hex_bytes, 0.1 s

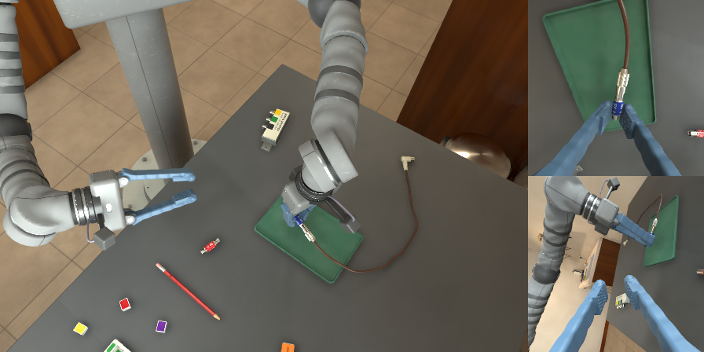R -128 676 382, 92 20 35, 2 85 -53, 26. L 82 787 378, -11 99 10, -84 -4 -53, 12. Camera 834, 2 86 51, 100 -2 0

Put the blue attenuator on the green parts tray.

800800800800800800C9A81180882E81A7F97F1F1A
